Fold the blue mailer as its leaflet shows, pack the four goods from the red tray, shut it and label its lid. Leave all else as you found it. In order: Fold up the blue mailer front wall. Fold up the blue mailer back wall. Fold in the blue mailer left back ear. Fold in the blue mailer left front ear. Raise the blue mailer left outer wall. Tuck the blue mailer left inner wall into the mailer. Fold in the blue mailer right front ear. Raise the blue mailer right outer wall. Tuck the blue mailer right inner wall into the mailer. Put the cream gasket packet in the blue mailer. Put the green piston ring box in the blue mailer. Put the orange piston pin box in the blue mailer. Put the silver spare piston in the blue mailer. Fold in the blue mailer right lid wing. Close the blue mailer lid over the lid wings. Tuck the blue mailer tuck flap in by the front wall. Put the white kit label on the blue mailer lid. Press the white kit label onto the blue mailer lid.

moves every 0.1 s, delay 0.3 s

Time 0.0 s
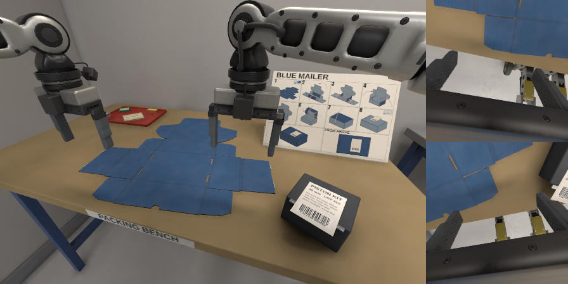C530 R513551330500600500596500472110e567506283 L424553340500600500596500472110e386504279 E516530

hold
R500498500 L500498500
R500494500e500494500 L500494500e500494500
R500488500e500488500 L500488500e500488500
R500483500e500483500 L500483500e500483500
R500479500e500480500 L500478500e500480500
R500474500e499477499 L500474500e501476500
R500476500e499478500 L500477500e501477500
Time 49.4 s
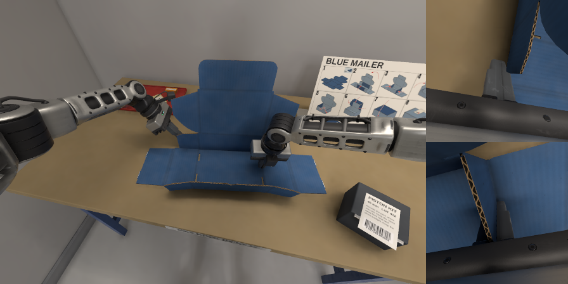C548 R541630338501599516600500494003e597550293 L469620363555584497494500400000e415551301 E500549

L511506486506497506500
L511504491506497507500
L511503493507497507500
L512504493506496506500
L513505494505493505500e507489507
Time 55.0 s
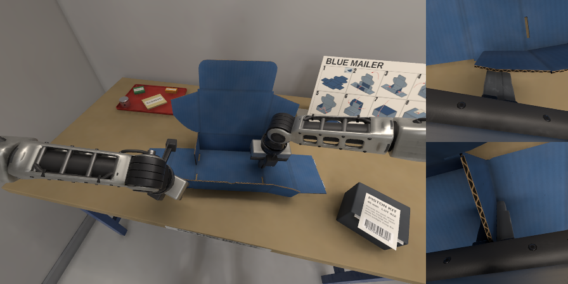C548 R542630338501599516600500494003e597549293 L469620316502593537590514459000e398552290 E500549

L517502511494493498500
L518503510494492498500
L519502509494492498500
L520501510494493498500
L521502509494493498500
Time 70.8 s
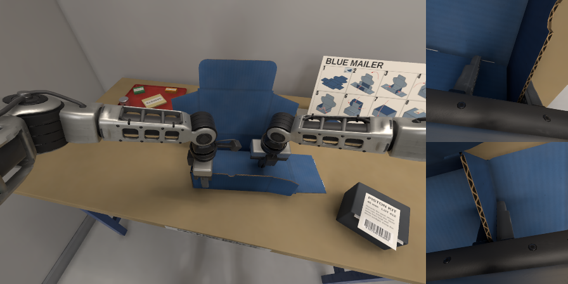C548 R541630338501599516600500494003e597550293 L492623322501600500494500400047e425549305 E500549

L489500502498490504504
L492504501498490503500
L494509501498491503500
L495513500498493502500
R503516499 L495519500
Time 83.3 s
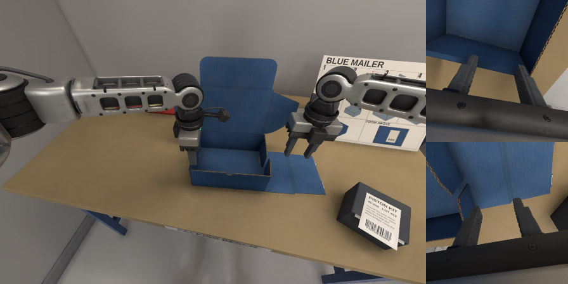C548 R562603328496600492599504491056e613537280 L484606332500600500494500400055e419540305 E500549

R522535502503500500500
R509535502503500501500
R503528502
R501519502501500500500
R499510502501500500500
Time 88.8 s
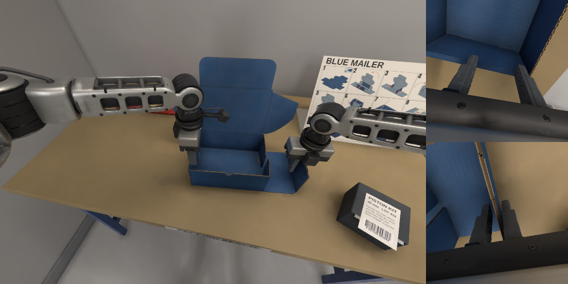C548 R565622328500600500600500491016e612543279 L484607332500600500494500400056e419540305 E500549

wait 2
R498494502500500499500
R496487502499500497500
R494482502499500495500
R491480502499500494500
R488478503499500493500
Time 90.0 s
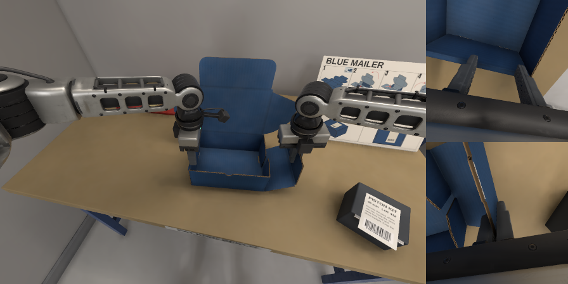C548 R559608329516599499598484490002e607539286 L484607332500600500494500400056e419540305 E500549

R467490505499500492500
R470495505499500492500
R481499504
R493500503500500500522
R500499502
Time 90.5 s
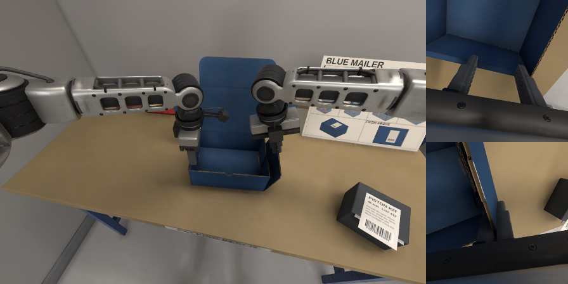C548 R543598330535594497593465491002e590535300 L484606332500600500494500400056e419540305 E500549

R502494502
R513484501500500505500
R525475499500500509500
R533475498501500511500
R536481498501500511500
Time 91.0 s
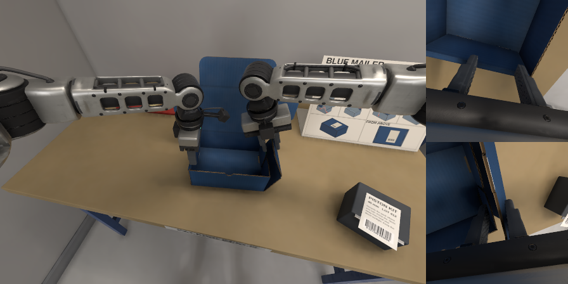C548 R541596330536593497593464491024e585535303 L484606332500600500494500400056e419540305 E500549

R539490498500500511500
R541499498500500511497e538497462
R541509497500500510500
R539516498501500509492
R534526498501500508500
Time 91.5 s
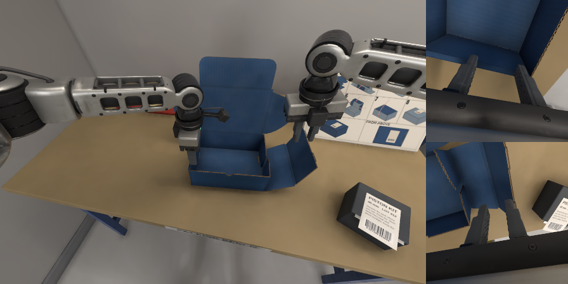C548 R560585329515599499598485491024e607530288 L484606332500600500494500400056e419540305 E500549

R529534499500500506485
R519540500
R507542501
R487537503500500500500
R474528504
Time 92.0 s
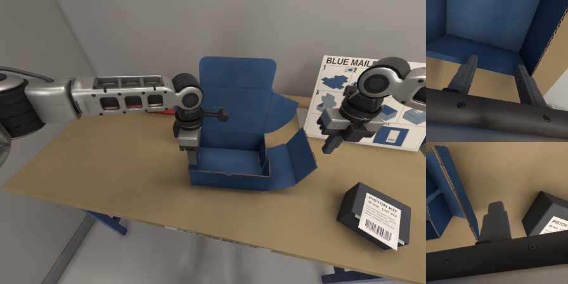C548 R579598327500600500600500491000e620533270 L484606332500600500494500400056e419540305 E500549

R480515503
R493505502
hold
R500501501
R497501501
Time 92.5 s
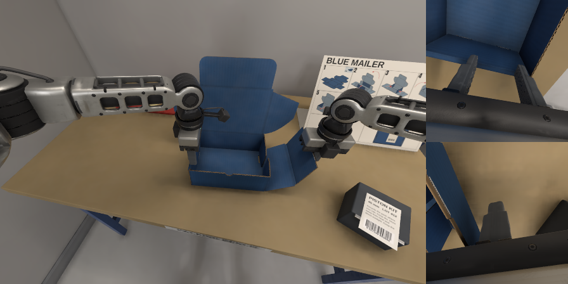C548 R573612327500600500600500491000e617539274 L484606332500600500494500400056e419540305 E500549

R481497503e493498511
R464493505e486497521
R459486506
R460481506
R459481506
R457487506
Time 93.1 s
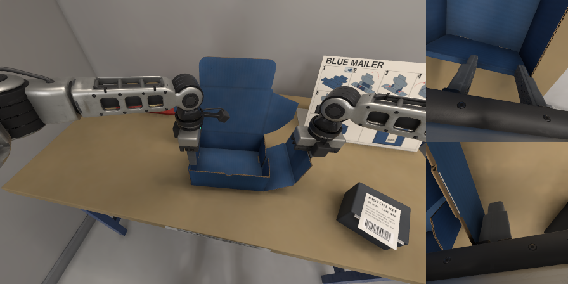C548 R564611328500600500600500491000e613539279 L484607332500600500494500400056e419540305 E500549

R455495506
R456502506
R467508505
R477512504
R486517503500500501500e489505506
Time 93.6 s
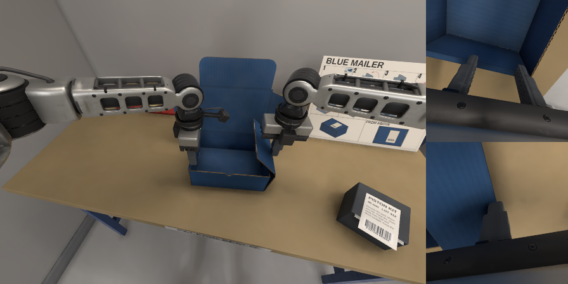C548 R541603330501600500600499491000e601539292 L484607332500600500494500400056e419540305 E500549

R490520502
R493523501
R497524501
R501524501500500498500
R504524501499500496500
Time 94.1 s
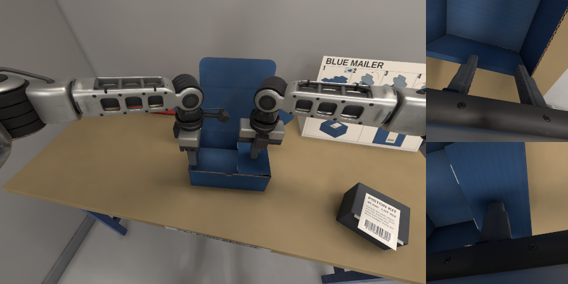C548 R529609332500600500600500490000e591543298 L484607332500600500494500400056e419540305 E500549

R507522501499500496500
R511519500499500496500
R514515500500500497500
R517512500500500497500
R519507499
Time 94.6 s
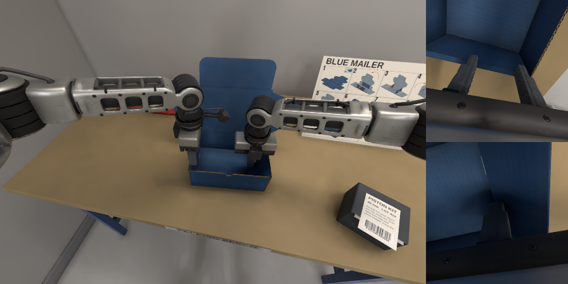C548 R530621332505600499599495491000e588548299 L484607332500600500494500400056e419540305 E500549

R518503499
R516500500499501500500
R512499501499501500500
R509505501 L495514499500499501500
R508511501
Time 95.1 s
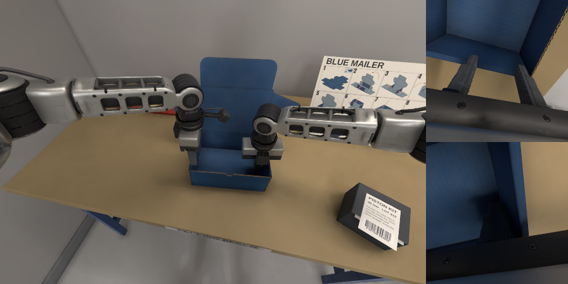C548 R536624331507600500599493491000e592549296 L485607332500600500494500400056e419540305 E500549

R507516501499500500500e500504499
R506521500499500501500e501505498
R506521500
R505523500
R505522500
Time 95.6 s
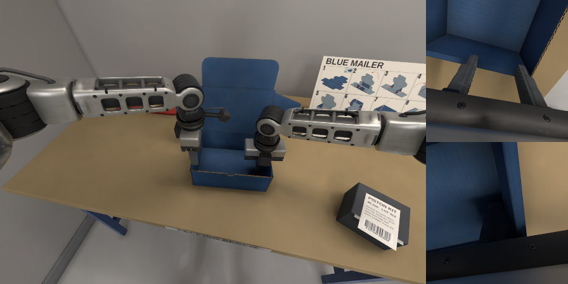C548 R537627331506600500599494491000e593550296 L486607332502600500494500400056e419541305 E500549

hold
hold
hold
hold
R498501501500500504500
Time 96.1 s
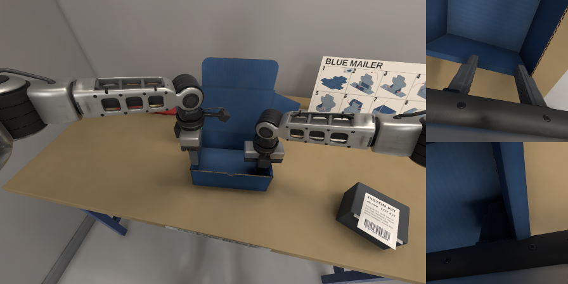C548 R538629332506600500599494491000e592551297 L485607333502600500494501400055e419541305 E500549

R492482501500500507500
R492464502
R495454502
R498453502500500501500e507476501
R501457501e507477500
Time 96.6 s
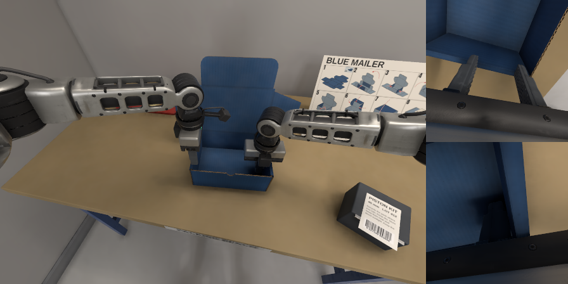C549 R536625331502600499600498490000e593549295 L485606332501600500494500400055e418540304 E500549

R511474500
R519493499
R515505500
R506512501
R501515501
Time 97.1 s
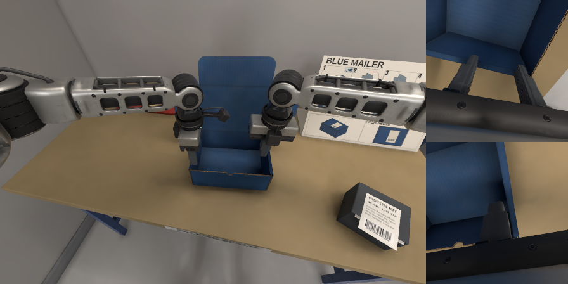C548 R537603331500600500600500490000e598539294 L485607332501600500494500400055e419540305 E500549

R499515501
R498515501
R498518501
R498519501
hold
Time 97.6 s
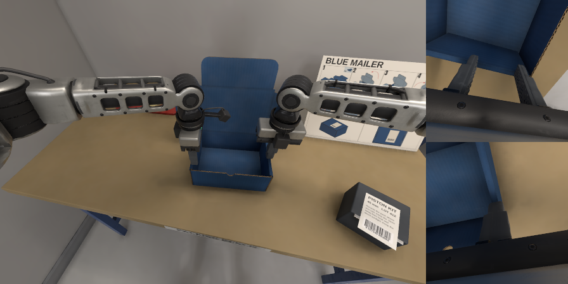C548 R541607331500600500600500490000e600540292 L485607332501600500494500400055e419541305 E500549

hold
hold
hold
R498507501 L495503499
R498493501499500501510 L494490499499500502503
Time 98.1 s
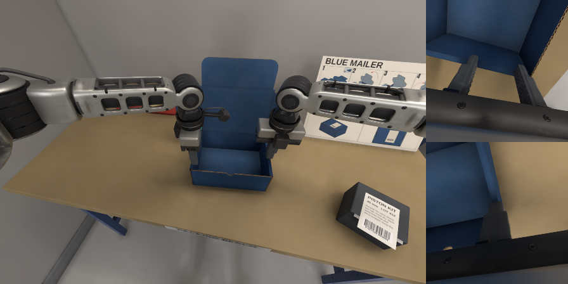C548 R541607331500600500600500490000e600541293 L485607333501600500494500400055e419541305 E500549

R498473497500500500507 L495474498500498501500e494482500
R497455491501500500515 L497462494501495500500
R496452483501499500500e506478497 L496469492501490500500
R494456477500497500525e507478496 L494480493500485500504
R492459473499497500500e505480498 L493485491499483500500
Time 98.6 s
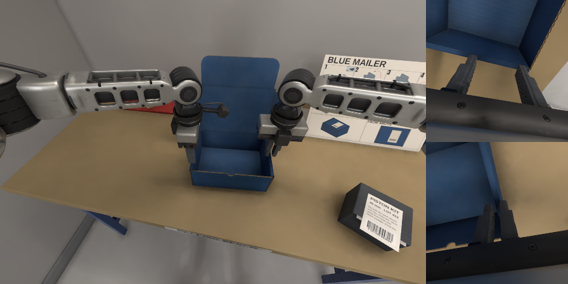C549 R541601329500600499600500490006e601538291 L484601331500600499496499400058e418537304 E500549

R491459471499497500521e502482498 L493486490500482500503
R491458471500497500500e500481499 L492486490500482500500
R492460471500497500516e499480499 L492486489499483500503
R493463474499498500500 L492485489500483500500
R494468477499498500507 L492486489500482500500
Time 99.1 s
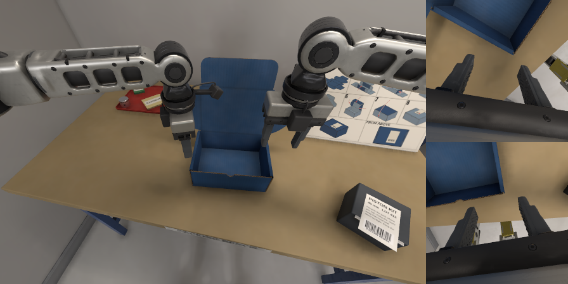C549 R537577317500600500600500495068e604527290 L480589326500600500523500403065e412531302 E500549

R495477482 L493486489500482500500
R496485489499499500500 L493486490500483500506
R498493495 L492486490499483500500
L492486489499483500500
L493486489500483501500
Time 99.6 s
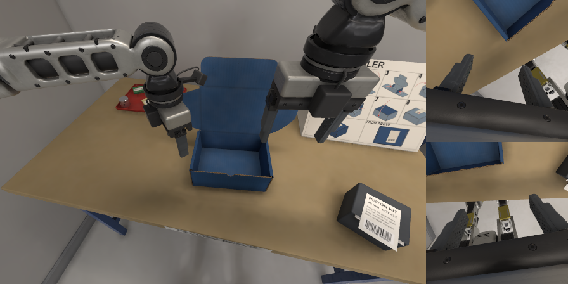C549 R534558304500600500600500499091e603518289 L476580320500600500554500416068e407527300 E500549

L492486490500483501505
R500500500 L492486489499483500500
L492485489500482500503
L492485489500482500500e493489493
L493486489500483500503e491488492
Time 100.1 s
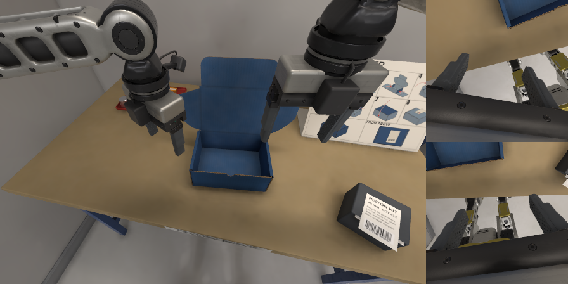C549 R533556302500600500600500499091e602517290 L472572314500600500578500438079e402523296 E500549

L492486490500483500500
L492485490499483500503
L492485489499483500500
L493486489500483500500
L493487490500484500500
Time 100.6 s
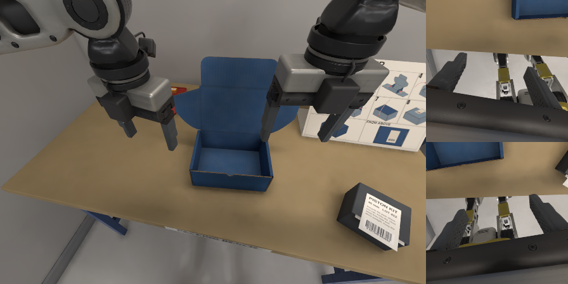C549 R533556302500600500600500499091e602517290 L467564308500600501595500468085e398518292 E500549

L494489492500487500500
L497494496500492500500
L499499499499498500503
hold
L500500500500500500500
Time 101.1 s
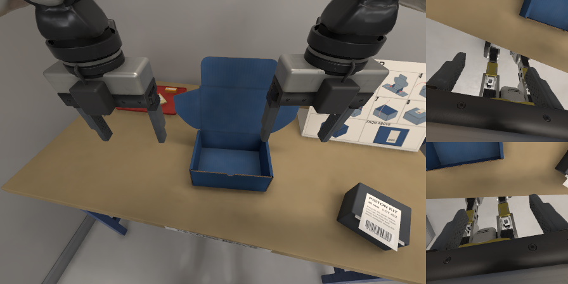C549 R533556302500600500600500499091e602517290 L463556303500600500600500498088e394514288 E500549

hold
hold
hold
hold
hold
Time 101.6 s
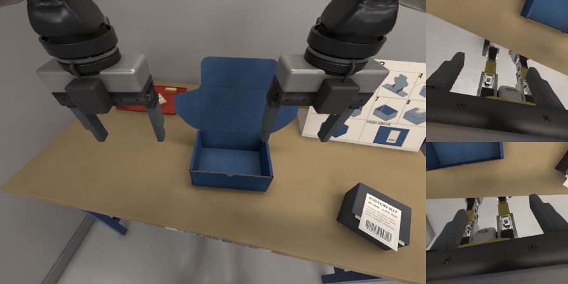C549 R533556302500600500600500499091e602517290 L463556303500600500600500500091e394514288 E500549

R500500499 L500499498
R500499499
R500499499
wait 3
B500500498
B501500491
B501500483
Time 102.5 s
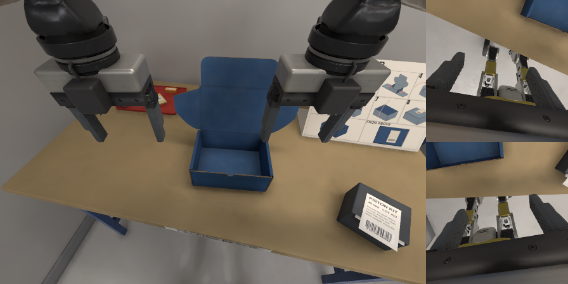C549 R533555302500600500600500499091e602517290 L463555302500600500600500500091e393513288 E500549

B501500474
L501500500 B502500466
B503500459
B503500453
B503500446
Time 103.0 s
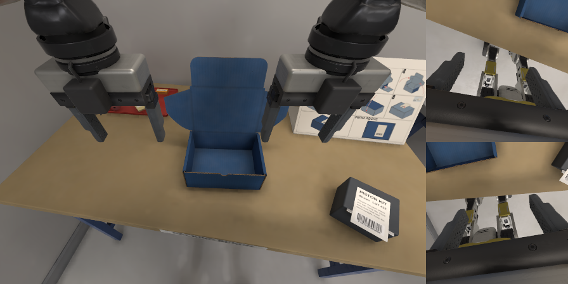C549 R533555302500600500600500499091e602517291 L463555302500600500600500500091e393513286 E500549

R501500499 B503500440
B504500435
L501500500 B504499430
L501500500500501500500 B504499426
B504500423
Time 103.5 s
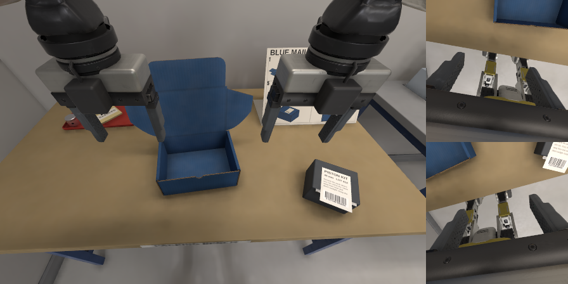C549 R533555302500600500600500499091e601517292 L463555302500600500600500500091e392513285 E500549

B505500421
B505500420
B505500419
B505499419
B505499420
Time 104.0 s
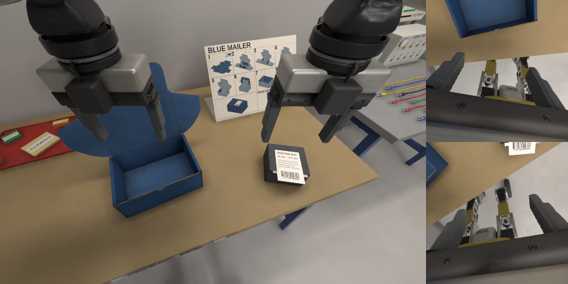C549 R533555302500600500600500499091e601517292 L464555302500600500600500499091e392513285 E500549

B504500422
B504500425
B504500428
B504500432
B504500438
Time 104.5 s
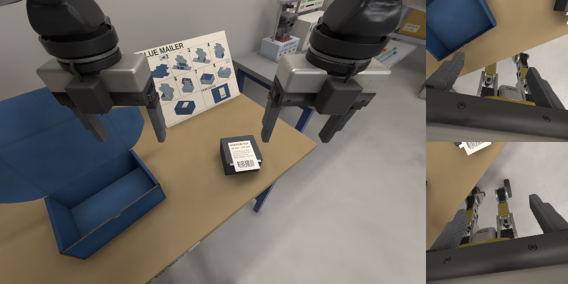C549 R533555302500600500600500499091e601517292 L464555302500600500600500499091e392513285 E500549

B503499444
L499500500 B503499449
B503500456
B502500463
B501500471
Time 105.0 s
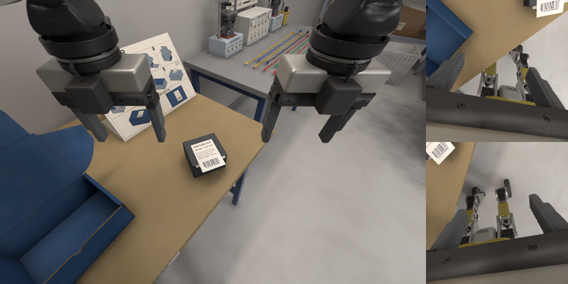C549 R533555302500600500600500499091e601517291 L464555302500600500600500499091e393513286 E500549

R499500500 B501500479
B501500487
L499500500500499500500 B501500494
B500500492
B500500480
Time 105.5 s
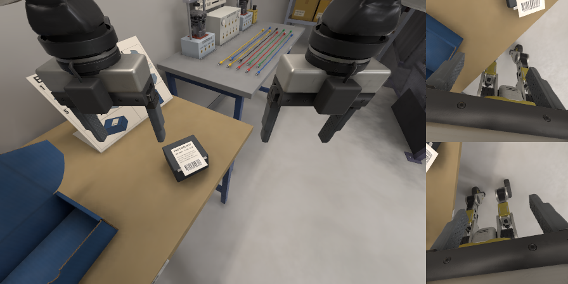C549 R533555302500600500600500499091e602517290 L463555302500600500600500499091e393513288 E500549

B500500465
B500500452
R501500500 B500500441
L501500500 B500500434
B500500430
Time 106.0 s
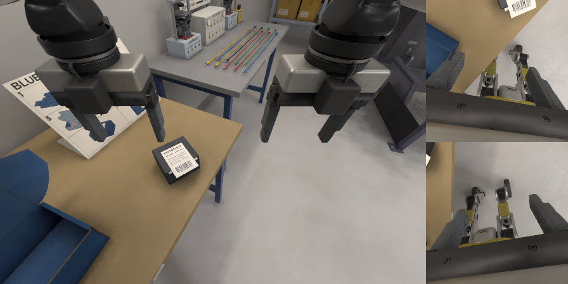C549 R533555302500600500600500499091e601517292 L463555302500600500600500500091e393513286 E500549

L501500500500501500500 B500500428
L500500500 B500500430
B500500435
B500500443
B500500454
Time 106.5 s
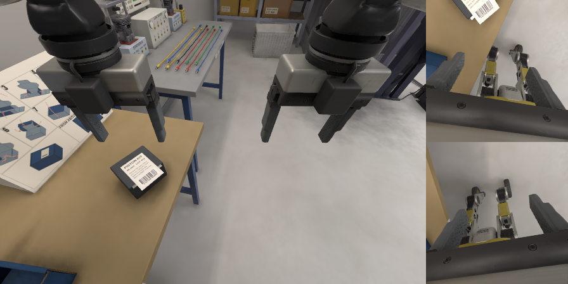C549 R533555302500600500600500499091e601517292 L464555302500600500600500499091e392513285 E500549

B500500467
L499500500 B500500481
B498500494
R499500500 L499500500500499500500 B493500500
L499500499 B484500501
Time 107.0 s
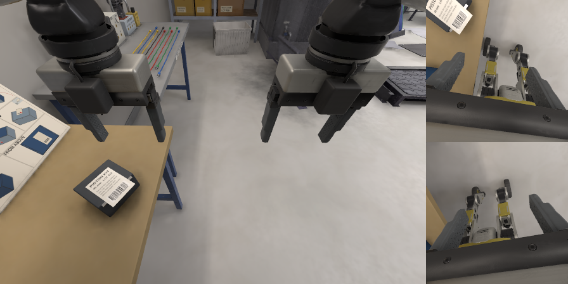C549 R533555302500600500600500499091e602517290 L463555302500600500600500499091e393513287 E500549

B473500500
B463500500
B456500500
B449500500
B443500500
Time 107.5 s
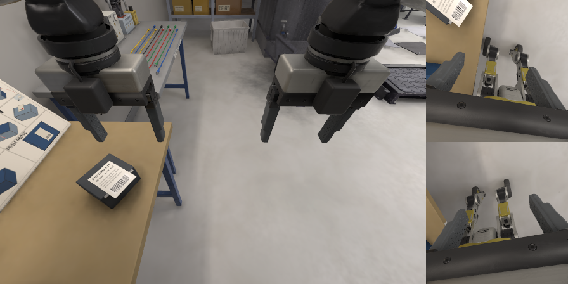C549 R533556302500600499600500499091e602517291 L463555302500600499600500500091e394513290 E500549

B438500501
B435500501
B433500500
B433500500
B434500500
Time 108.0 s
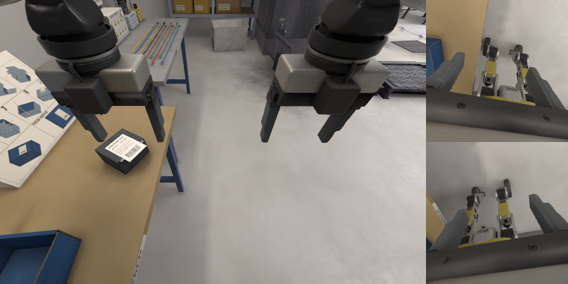C549 R533555302500600499600500499091e602517293 L463555302500600500600500500091e394513292 E500549

B437500500
B440500501
R500500501 B445500501
B452500500
B460500500
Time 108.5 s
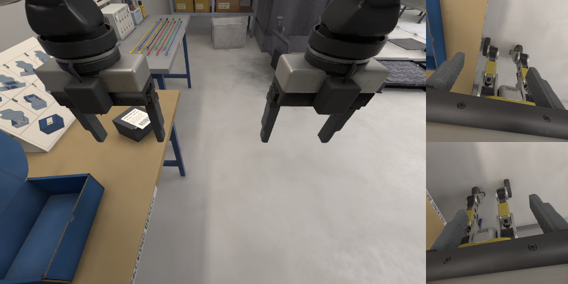C549 R533555302500600500600500499091e602517293 L463555302500600500600500500091e394513292 E500549

B468500500
B477500500
B486500500
B495500502
B500500510
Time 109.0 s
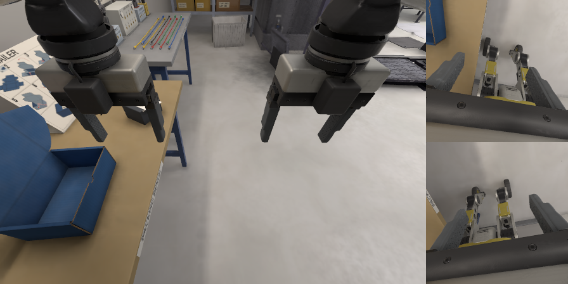C549 R533555302500600500600500499091e602517291 L463555302500600500600500500091e394513290 E500549

B501500523
R499500500 B500500538
L499500499 B500500551
R499500500 L499500499 B500500560
L499500500 B499500566
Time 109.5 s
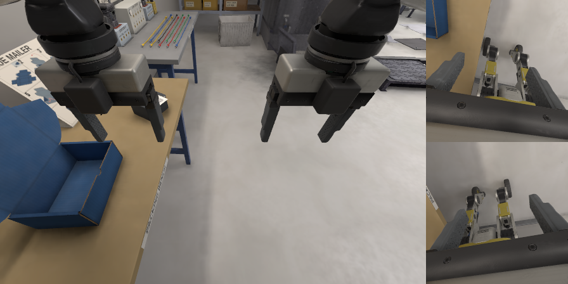C549 R533555302500600500600500499091e603517288 L463555302500600500600500500091e395513289 E500549

B499500570
B500500571
B500500568
R500500501500499500500 B500500562
B500500553
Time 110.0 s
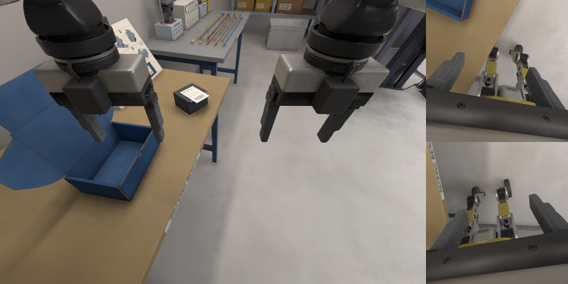C549 R533555302500600499600500499091e604517287 L463555302500600500600500500091e395513291 E500549

B500500541
B500500528
L501500500 B500500514
R501500499500501500500
L501500500
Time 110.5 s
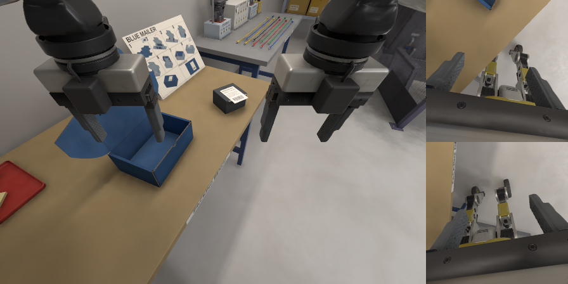C549 R533555302500600499600500500091e603517289 L463555302500600500600500500091e394513289 E500549

R501500500
hold
hold
hold
E512500
E538500
